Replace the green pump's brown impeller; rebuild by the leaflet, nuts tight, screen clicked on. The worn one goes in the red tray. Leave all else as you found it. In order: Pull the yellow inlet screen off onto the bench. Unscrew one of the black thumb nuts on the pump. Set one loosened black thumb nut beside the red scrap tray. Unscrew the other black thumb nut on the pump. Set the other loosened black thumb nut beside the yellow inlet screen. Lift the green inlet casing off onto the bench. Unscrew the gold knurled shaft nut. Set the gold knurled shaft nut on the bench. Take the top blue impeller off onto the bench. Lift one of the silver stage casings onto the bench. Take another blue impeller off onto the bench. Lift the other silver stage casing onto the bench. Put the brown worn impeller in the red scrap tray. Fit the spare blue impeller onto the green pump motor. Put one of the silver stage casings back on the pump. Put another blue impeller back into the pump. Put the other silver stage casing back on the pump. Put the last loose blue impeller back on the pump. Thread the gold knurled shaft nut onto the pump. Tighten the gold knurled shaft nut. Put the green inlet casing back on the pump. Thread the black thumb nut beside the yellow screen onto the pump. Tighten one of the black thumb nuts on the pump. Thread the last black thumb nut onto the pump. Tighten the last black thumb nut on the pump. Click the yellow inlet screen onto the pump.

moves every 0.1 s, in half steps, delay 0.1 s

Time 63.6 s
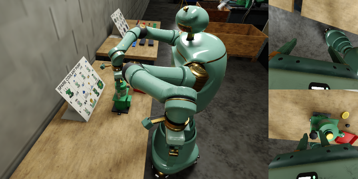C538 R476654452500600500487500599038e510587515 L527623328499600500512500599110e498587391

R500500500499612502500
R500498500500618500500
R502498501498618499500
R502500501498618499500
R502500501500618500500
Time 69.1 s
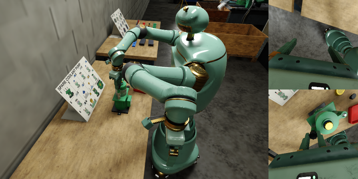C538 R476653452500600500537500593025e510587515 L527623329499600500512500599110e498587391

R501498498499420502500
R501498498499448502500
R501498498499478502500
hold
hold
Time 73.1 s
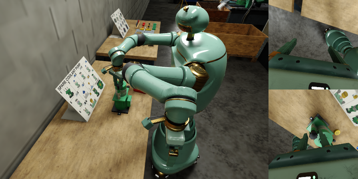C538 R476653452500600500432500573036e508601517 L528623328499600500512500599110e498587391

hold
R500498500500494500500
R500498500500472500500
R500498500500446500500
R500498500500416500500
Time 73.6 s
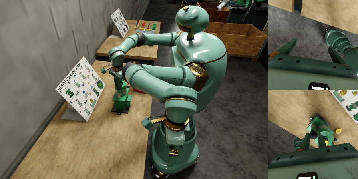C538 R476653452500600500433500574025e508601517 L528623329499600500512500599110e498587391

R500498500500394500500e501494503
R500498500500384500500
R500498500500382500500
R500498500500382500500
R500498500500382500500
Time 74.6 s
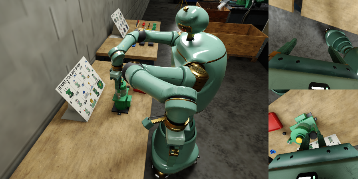C538 R476653452501600500474500403025e508594516 L528623329499600500512500599110e498587391

R500498500499382502500
R500498500502382501500
R500498500499382502500
R501498498499382502500
R501498498502382501500
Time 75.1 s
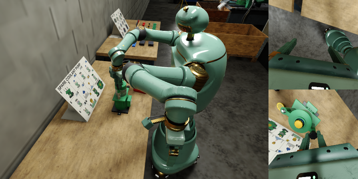C538 R476653452500600500575500434025e509591516 L528623329499600500512500599110e498587391

R501498498500380500500
R501498498499380502500
R501498498499382502500
R501498498499382502500
R501498498499382502500
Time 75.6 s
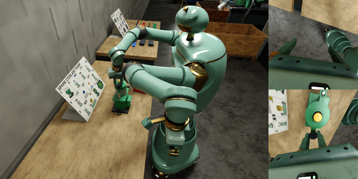C538 R476653452500600500592500540025e510589515 L527623329499600500512500599110e498587391

R501498498499382502500
R501498498499382502500
R501498498499386502500
R501498498499406502500
R501498498499432502500
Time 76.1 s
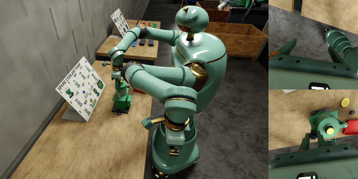C538 R476653452500600500506500600025e510587515 L527623329499600500512500599110e498587391

R501498498499464502500
R501498498499488502500
hold
hold
R501498498499500502513
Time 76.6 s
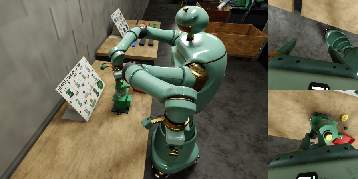C538 R476653452500600500474500596025e510587515 L527623329499600500512500599110e498587391

hold
R500498500500502500500
hold
R502500501500514500500
R502500501500536500500
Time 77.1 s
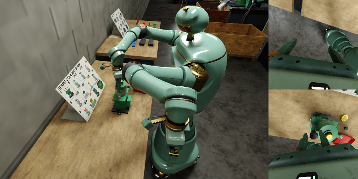C538 R476653452500600500475500597038e510587515 L528623328499600500512500599110e498587391

R500498500500564500500
R500498500499592502500e497512507
R502498501499608502500
R502500501498612499500
R502500501498614499500
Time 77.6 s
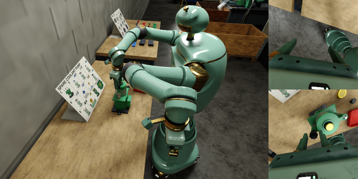C538 R476653452500600500550500587038e510588515 L528623329499600500512500599110e498587391

R500500500500614500500
R500498500500614500500
R502498501500614500500
R502500501500612500500
R502500501499612502500
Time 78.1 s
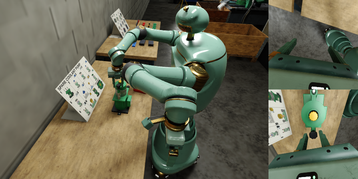C538 R476653452500600501600500497038e509590515 L528623328499600500512500599110e498587391

R500498500499600502500
R500498500500578500500
R502500501500550500462
hold
R500498500500504500500
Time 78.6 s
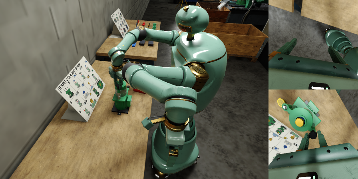C538 R476653452500600500573500432026e509591516 L527623328499600500512500599110e498587391

hold
R502498501500486500500
R502498501500464500500
R502498501500436500500
R502498501500408500500
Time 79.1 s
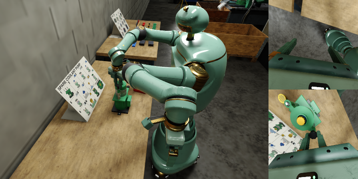C538 R476653452500600500585500447025e509590516 L527623328499600500512500599110e498587391

R502498501500392500500
R500498500500388500500
R500498500500386500500
R500498500500386500500
R500498500500386500500
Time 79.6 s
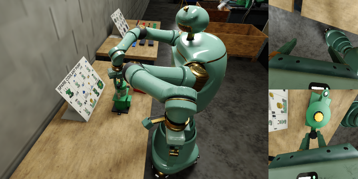C538 R476653452500600500589500545025e510589515 L528623329499600500512500599110e498587391

R500496500500386500500
R500494500502386501500
R498492499501386503500
R500492500500400500500
R502494501500422500500
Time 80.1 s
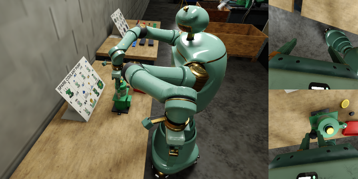C538 R476652452500600500504500600025e510587515 L528623328499600500512500599110e498587391

R502496501500452500500
R500498500500480500500
hold
hold
R502498501500500500500
hold
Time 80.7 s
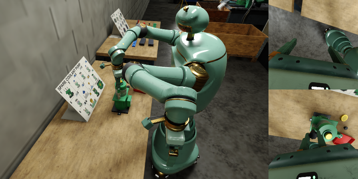C538 R476652452500600500474500597025e510586515 L527623328499600500512500599110e498587391

R502492501
R502480501
R501468503
R501460507500502500500
R502466525500516500500
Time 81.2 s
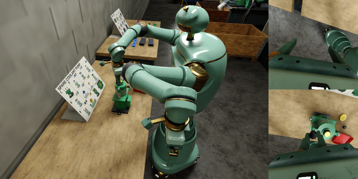C538 R476647452500600500474500597025e511584515 L527623328499600500512500599110e498587391

R504484552500538500500
R505494576500560500500e497492579
R506498592501582498500e500496591
R508500595501596498500e505496589
R508500588501600498500e510500585
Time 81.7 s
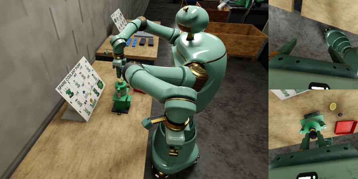C538 R477643470499600500527500596025e511580531 L527623329499600501512500599110e498587391

R508504579501600498500
R505512574500600500500
R505522570500600500500
R504532562500600500500
R505540554501600498500
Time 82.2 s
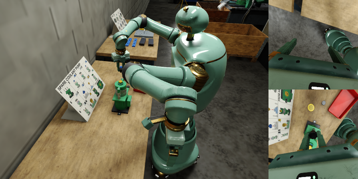C538 R478647491500600500594500534025e514582552 L528623329499600501512500599110e498587391

R505548545501598498500
R504550541500598500500
R503552538499600502500
R502554540499600502500
R502554540500598500500
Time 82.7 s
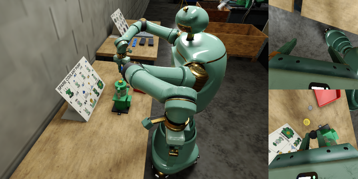C538 R479661503500600500583500444025e516591563 L528623329499600500512500599110e498587391

R505554539500598500500
R504556541500600500500
R503558543500600500500
R503560543500600500500
R503564545500598500500
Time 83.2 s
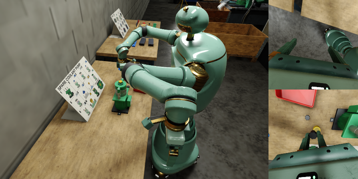C538 R480676514500600500503500400025e520604572 L528623329499600500512500599110e498587391

R503568549500598500500
R504578547502596501500
R503590538501590503500
R502586525499568502500
R502568512500534500500
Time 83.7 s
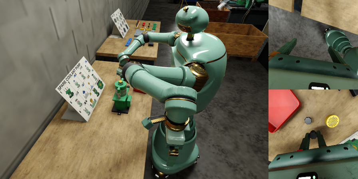C538 R481698525500600500425500434025e525619578 L528623329499600500512500599110e498587391

R501546503500512500500
R503530499
R501516498
hold
R500506500
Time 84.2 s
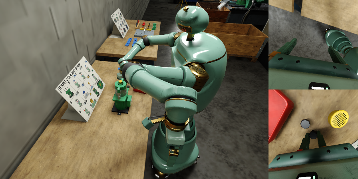C538 R481707526500600500419500442025e527627576 L528623328499600500512500599110e498587391

hold
hold
R500502500
R500500500500500500517
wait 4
R502498501
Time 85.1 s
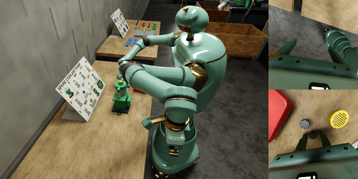C538 R481708526500600500419500442042e526627576 L528623329499600500512500599110e498587391

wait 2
R500486500
R501472498
R501456498
R501440494500502500540
R501422477500510500540
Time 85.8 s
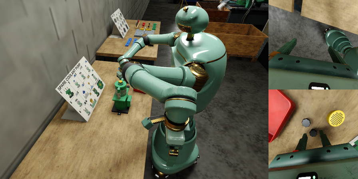C538 R481702526500600500419500442042e527624578 L527623329499600500512500599110e498587391

R500408459500518500540
R499400447500524500518
R499396441500530500500
R497394440500534500500
R497394440500536500500
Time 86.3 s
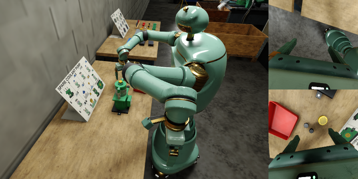C538 R481677515499600500409500458100e522613574 L528623328499600500512500599110e498587391

R498396438499538497500
R500400433499538497500
R498420419500536500500
R498444403500534500500
R497470390500530500500
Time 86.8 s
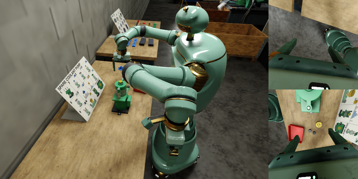C538 R480650497500600500400500492100e514600560 L528623329499600500512500599110e498587391

R497490386500526500500
R496504398499522502500
R498514419499514502500
R498536449497506501500
R498556475
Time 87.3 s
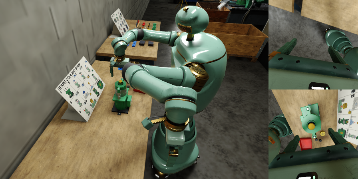C538 R479648469500600501401500516100e507599535 L527623328499600500512500599110e498587391

R499556493
R501546498
R502534501
R502522501
R500512500
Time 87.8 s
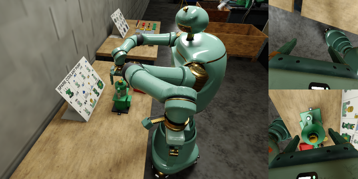C538 R479660465500600500401500516100e507607532 L528623328499600500512500599110e498587391

hold
hold
hold
hold
R502498501500500500460
R502498501500500500460
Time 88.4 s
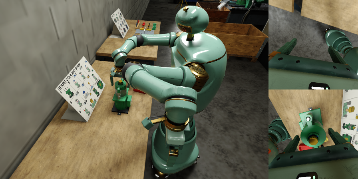C538 R478662465500600500401500516100e507609532 L528623328499600500512500599110e498587391

R500498500500500500460
R500500500500500500490
R502494501500500500490
R502484501500500500490
R500470500
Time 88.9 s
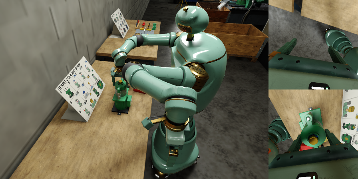C538 R478661466500600500401500516078e507608532 L527623328499600500512500599110e498587391

R500460500
R502446501
R502432501
R501430507
R500436520
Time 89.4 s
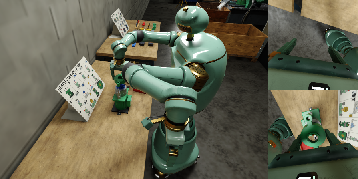C538 R478648466500600500401500516078e507600532 L527623328499600500512500599110e498587391

R499454548
R498476582
R496494607
R495506619
R495524619
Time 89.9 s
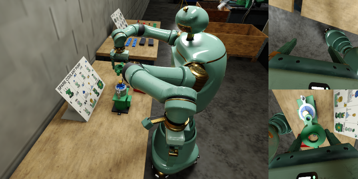C538 R477640485500600499401500516078e510594547 L527623329499600501512500599110e498587391

R495548613
R495572602
R496588592
R496592585
R497594584
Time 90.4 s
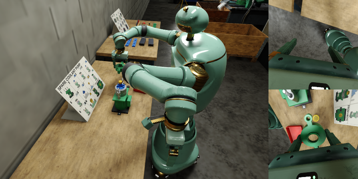C538 R476658513500600499401500516078e519603570 L527623329499600501512500599110e498587391

R498594582
R498594582
R497592584
R497592584
R496592570
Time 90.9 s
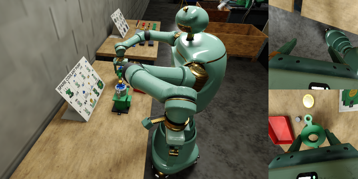C538 R475684536501600499401501516078e528616582 L527623329499600500512500599110e498587391

R497592547
R500582526
R501562509
R499542502
R500528500502500501500
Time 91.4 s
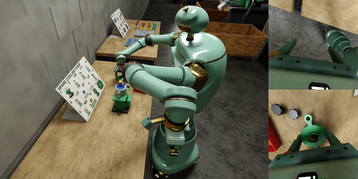C538 R474706545501600500401501516078e533628583 L527623329499600500512500599110e498587391

R501516498
hold
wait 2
R502500501
R502500501500500500522
hold
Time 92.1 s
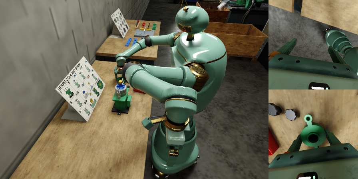C538 R474709545500600500401500516078e532629582 L528623328499600500512500599110e498587391

R500498500
hold
hold
hold
R502486501
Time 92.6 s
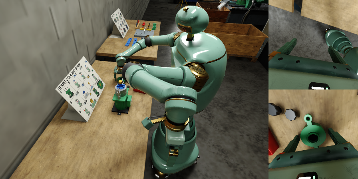C538 R474709545500600500401500516100e532629581 L528623329499600500512500599110e498587391

R503472499
R501452498500502500500
R499436491500504500460
R503426468500510500460
R504422445500516500460
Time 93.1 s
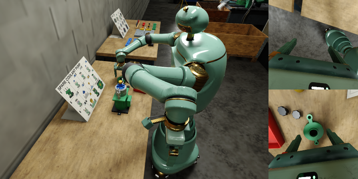C538 R474697544500600500402500518072e532625584 L528623329499600500512500599110e498587391

R504414425500522500482
R506408415500528500500
R507406412498532499500
R505406411498536499500
R505406411501538498500
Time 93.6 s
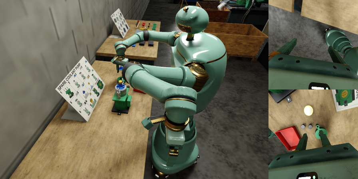C538 R475673523499600500409499542042e525616578 L528623329499600500512500599110e498587391

R506408409501538498500
R506412405498538499500
R507422401498538499500
R508442390500536500500
R507466381500534500500
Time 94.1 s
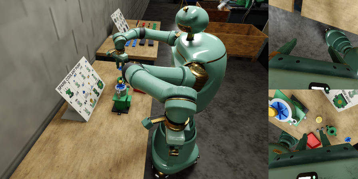C538 R477649497500600500431500572042e514605561 L528623329499600500512500599110e498587391

R508486379498532499500e471508394
R507498388498528499500e480538394
R507506412499520502500e489546413
R506514440499512502500e496542438
R500526470499508502500e502542466
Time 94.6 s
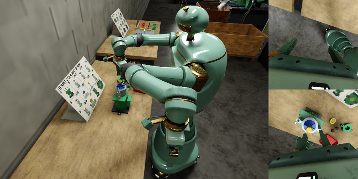C538 R479647468500600501451500587042e507609534 L527623328499600500512500599110e498587391

R499536491499506502500e504544486
R500534500500504500500e505538498
R502524501500504500500e504528500
R502514501
hold
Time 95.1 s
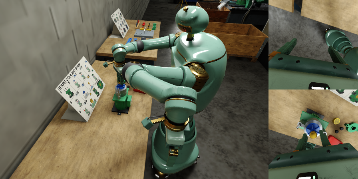C538 R479655466500600500456500590042e508619529 L527623328499600500512500599110e498587391

hold
hold
R500498500
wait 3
R500500500
R498500499500500500460
R500500500500500500460
R502498501500500500464
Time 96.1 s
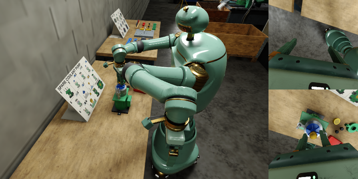C538 R478655466500600500456500590036e508619529 L528623328499600500512500599110e498587391

hold
R502498501500494500500
R502498501500466500500
R502498501500432500500e498474510
R501498503500406500500
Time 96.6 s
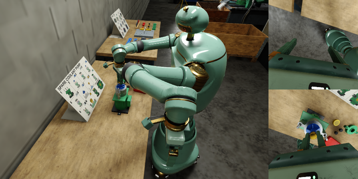C538 R478655465500600500446500584024e508618529 L527623328499600500512500599110e498587391

R501498503500390500500
R499498502500382500500
R499498502500380500500
R499498502500380500500
R499498502502380501500
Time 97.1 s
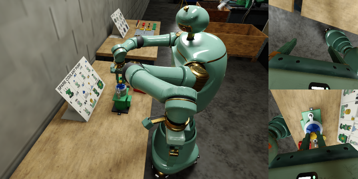C538 R478655465500600500400500499024e507610531 L528623329499600500512500599110e498587391

R497498503502382501500
R497498503502382501500
R497498503501380503500
R497498501501380503500
R496498500499382502500e500482500
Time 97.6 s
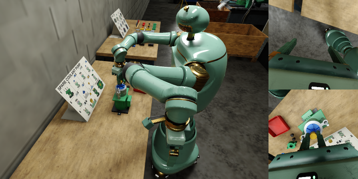C538 R479655465500600500458500409024e507603532 L528623328499600500512500599110e498587391

R496498500499382502500
R496496500499380502500
R496496500499380502500
R496496498499380502500
R496496498499380502500
